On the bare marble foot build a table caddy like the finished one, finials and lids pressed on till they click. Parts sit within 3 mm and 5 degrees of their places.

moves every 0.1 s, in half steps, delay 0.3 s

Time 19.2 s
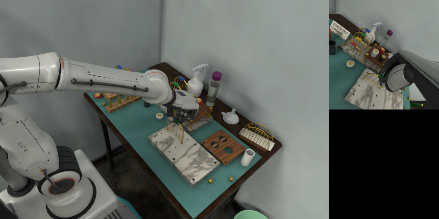C543 R524666409503600502577496564007t521551677i534580678m509580678r486561579l469559572e418565334

Rm500496498r499500501
Rt500506499r500499501l501499501
Rt500504499i500499500m500497499
R500500500t500501500m500499500r500500499l500501500
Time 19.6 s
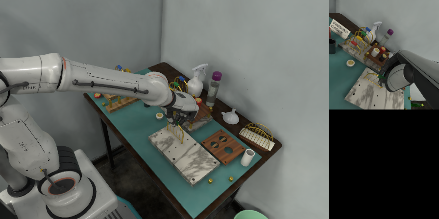C543 R524667409503600502577496564008t521551676i534580678m509579678r486561580l469559572e418565335

R500498500t500499500i500501500m500501500r500501499l500501499
R502498501m500501500
Rt500498500i500502500m500502500
Rt500498500i500503500m500502500
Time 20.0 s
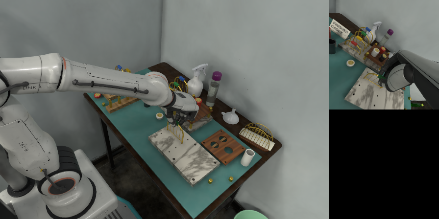C543 R524667409503600502577496564010t521549677i534581678m509580678r486561580l469560573e418565335

Rt500497500i500503500m500503500
Rt500499500i500503500m500505500r500498505l500499502
Rr500499506l501497507
R500496500t501500500m500502500r500495507l501498505
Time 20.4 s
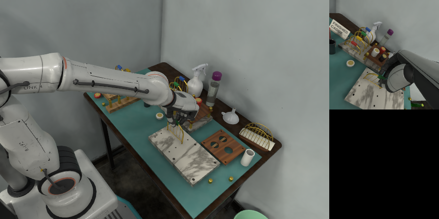C543 R524667410503600502577496564015t521547677i534584678m509583678r486561580l469560572e418565335

R499486502500498500500i500501501r500496506l501498507
R491472505502496501500t501498500i500503501m500502500r500497505l501499506
R472470519502488501500t500495500i499505500m500505500l501499505
R452472536501480498500r500501502
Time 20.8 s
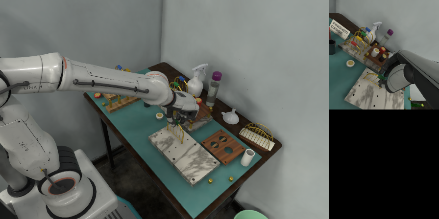C543 R524666410503600502577496564018t521547677i534586678m509587678r486556588l469557579e418565334

R435478551501472498500i500503500r500501502l500500501
R426484556503468500500
R422492558503466502500r499501502
R419496561503466502500
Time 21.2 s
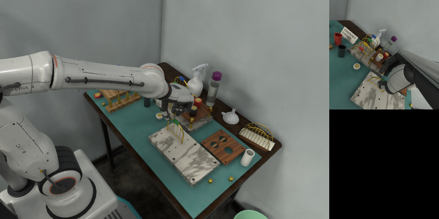C543 R515660417504600503567495574028t521542677i533591678m509591678r486556592l470556584e414566331

R419498561503466502500
R420500560503466502500
R422504558505466504500
R422506558505466504500
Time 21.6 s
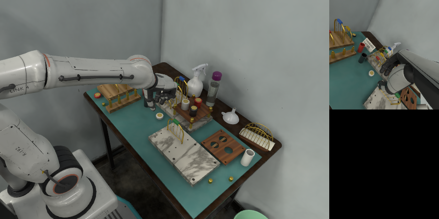C543 R498658430503600505546494588028t521542677i534591678m509592678r486557594l470556584e414566327

R420508560505466504500
R422508561505466504500
R422512561505466504500
R423516559505466504500
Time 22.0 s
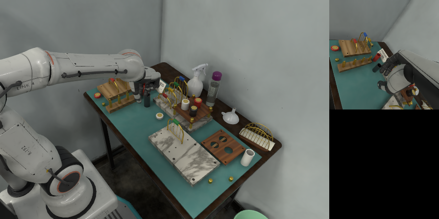C543 R481660443501600507523493597028t521542677i534591678m509592678r486557594l469556584e419566328

R423524556505468504500
R431528553505470504500
R446534539505476504500
R467538525503486502500
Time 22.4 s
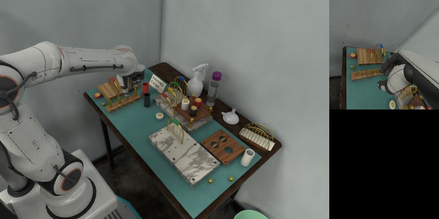C543 R464663456499600508498492600028t521542677i534591678m509592678r486557594l469556584e425564334

R484534510503494502500
R496526502
R501512498
hold
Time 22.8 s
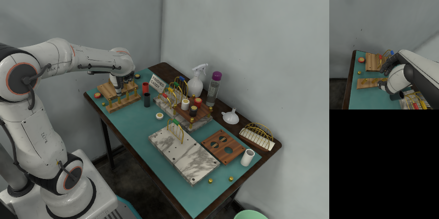C543 R456671463497600509485491599028t521542677i534591678m509592678r486557594l469556584e429564342

hold
hold
hold
hold
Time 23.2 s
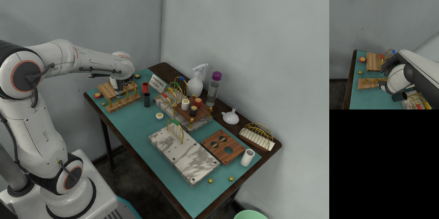C543 R456672463496599509486490598028t521542677i534591678m509592678r486557594l469556584e429564343

hold
R500506497t500501500i500499500m500499500
R500516497500498500500
R501528498
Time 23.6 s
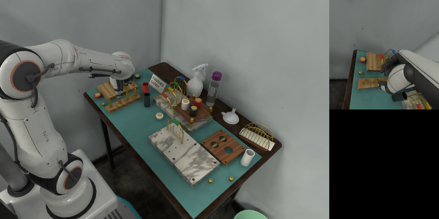C543 R456672463496599509486490598028t521542677i534591678m509592678r486557594l469556584e429564343

R501536498
R500536497
R500528497
R500516497
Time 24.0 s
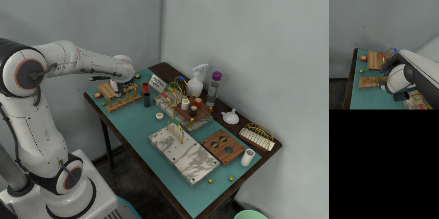C543 R456678463496600509485490598027t521543677i534590678m509591678r486557594l469556584e431564346

hold
hold
Rt500503500i500496500m500497500
Rt500506500i500494500m500495500
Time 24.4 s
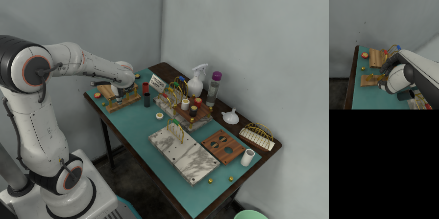C543 R455682463496599509485490598027t521543677i534590678m509591678r486557594l469556584e432564348

R500500500i500494500m500494500
Rt500505500i500494500m500494500
Rt500505500i500494500m500494500
Rt500505500i500493500m500494500
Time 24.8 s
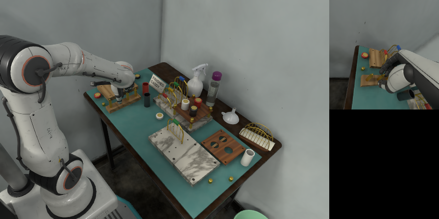C543 R455682463496599509485490598016t521548677i534585678m509586678r486557594l469556584e432564348

Rt500505500i500493500m500494500
Rt500500499i499498499m500494500
Rt500504499i499496498m500499499
Rt501509497i499495498m500499498r500500497l501500498
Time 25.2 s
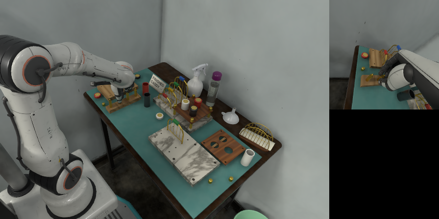C543 R455682463496599509485490598005t521552677i535579679m509578678r486557594l469556584e432564348

Rt501512497i499494498m500498498r500500496l501501496
Rr500500496
Ri498493498r500500496l501501496
Rt502508498r500500496l501501497
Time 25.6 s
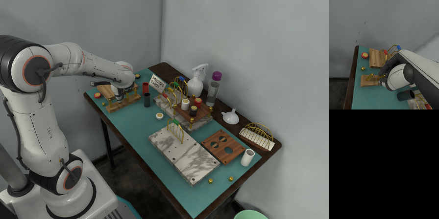C543 R455683463496599509485490598003t521553676i534578679m509577678r486557591l470556582e432564348

Rr500501496l501501497
Rr500501496l500501497
hold
Rt503509497m499497499r500501496l500501497
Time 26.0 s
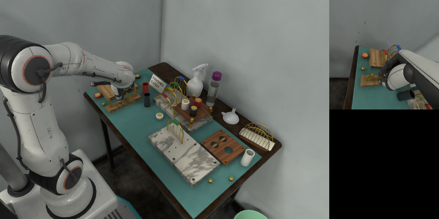C543 R455683463496599509485490598002t520553677i534578679m509577677r486557586l470558578e432564348

hold
Rr500501497l500501497
Rm500498499r499502498
hold
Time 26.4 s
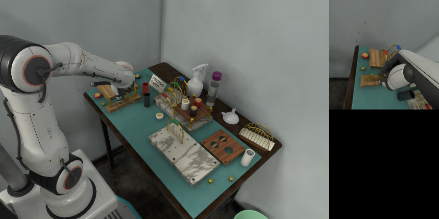C543 R455682463496599509485490598002t520554676i534578679m509576677r486558582l469559574e432564348

hold
Rm500499499r500502499
hold
R501496496
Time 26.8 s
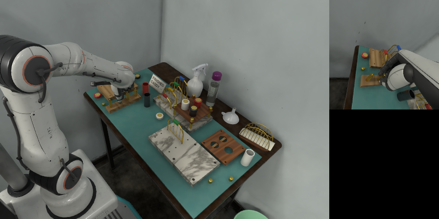C543 R455682463496599509485490598002t521554676i534578679m509576677r485560580l469560572e432564348

hold
hold
hold
R501486498t503510497i498492497
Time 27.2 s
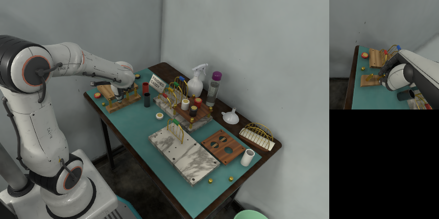C543 R455682463496599509485490598002t521554676i534578679m509576677r486561579l469560572e432564348

R501472498
R505466494
R514466483t503511497i498492497m500498499
R530472462t503512497i498491497m500497499
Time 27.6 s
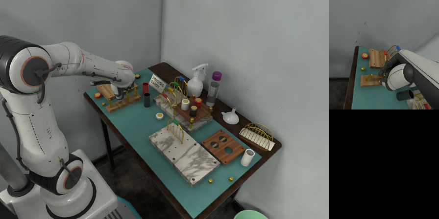C543 R456680463496599509485490598002t521554676i534578679m509576677r486561579l469560572e431564346

R546478442t503512496
R558486426
R564488418499500502500i497490496
R565492417
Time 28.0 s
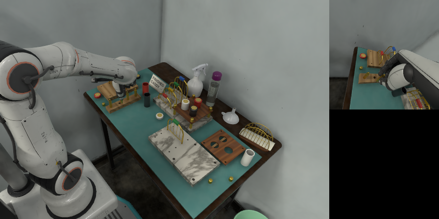C543 R461674455496599510485490598001t521555676i535578679m509576677r486561579l469560572e428564340

R569494415
R568496416
R569494415
R565496417
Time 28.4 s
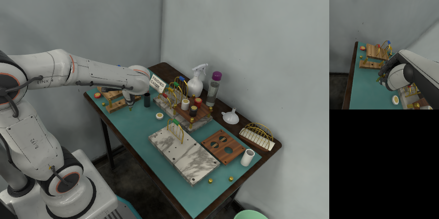C543 R475672438496599511485489598001t520554676i535577679m509576677r486561579l469560572e423564336

R567498418
R569500415
R568500416
R568500416
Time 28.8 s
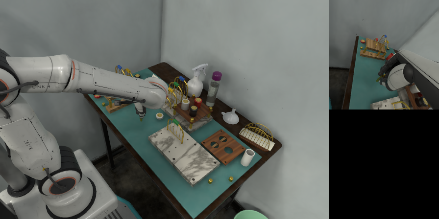C543 R490671420496599511485489598001t520554676i535577679m509576677r486561579l469560572e422564337

R567502418
R569504415t504512496m500498499
R568504416
R566506419497500500500
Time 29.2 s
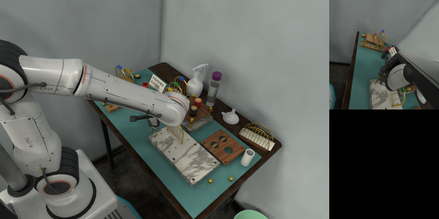C543 R504671402496599511485489598001t520554676i535577679m509576677r486561579l469560572e428564341

R560508427
R547514440
R535518456
R518522476
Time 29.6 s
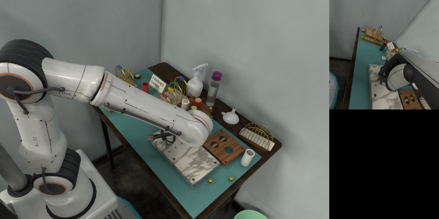C543 R518672385495599510485489598001t521555676i535577679m509576677r486561579l469560572e439565341

R505522494
hold
R500504500
R500498500
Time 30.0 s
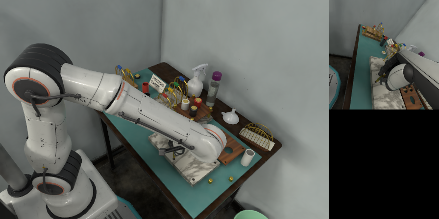C543 R522676379495599510485490598001t521555676i535577679m509576677r486561579l469560572e446566341

hold
hold
hold
Rt505512497i497489496m500499500
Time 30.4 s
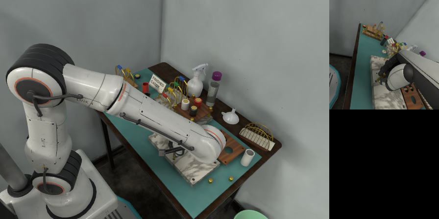C543 R522677379495599509485490598001t521555676i535577679m509576677r486561579l469560572e446566341

R499500502
hold
hold
hold
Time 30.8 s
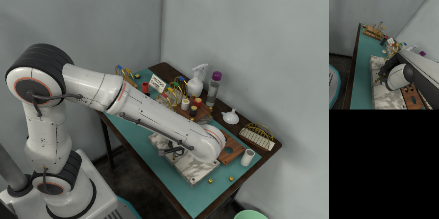C543 R522677379496599509485490598001t521555676i535577679m509576677r486561579l469560572e446566341

hold
hold
hold
R500502497501500498500
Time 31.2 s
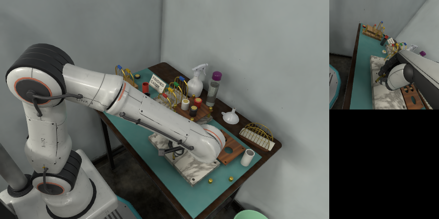C543 R522677379496599509485490598001t521555676i535577679m509576678r486561579l469560572e446566341

R498504496502500497500
R497504498
R498504499
R500506500
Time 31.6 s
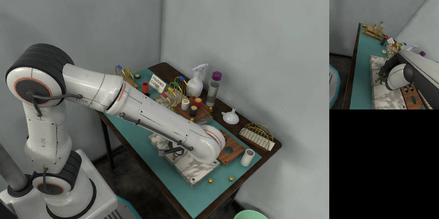C543 R522678379497599510485490598001t521555676i535577679m509576678r486561579l469560572e446566341

R500508500
hold
hold
hold
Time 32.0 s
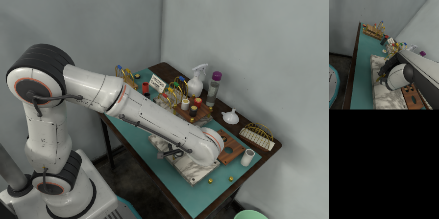C543 R522679379497599510485489598001t521555676i535577679m509576678r486561579l469560572e447566341

R497508500t505509497i497490496
R497514500t505508498i497491497m501500500
R498514499t504507498i497492497m500501500
R501510498t503507498i498493497
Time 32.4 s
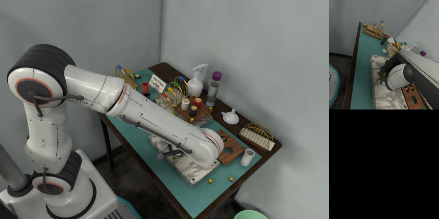C543 R522680379497599510485490598001t521555676i535578679m509576677r486561579l469560572e447566341

R500506500t502506498
Ri498493498r500500501l501499501
R498500499t501505498r500499502l501499502
Rt501505499
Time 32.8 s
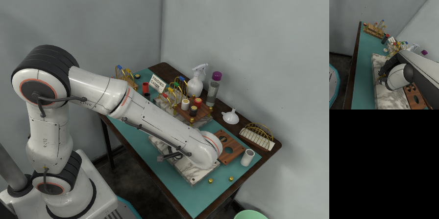C543 R522683379497599510485489598001t523554676i535578678m509577677r486561579l469560572e448566341

Rt501504499i499495498
Rt501502500i500499500r500500499l500500499
Rt501500500i500501500r500501499
R499498502t500499500i500502500m500502500
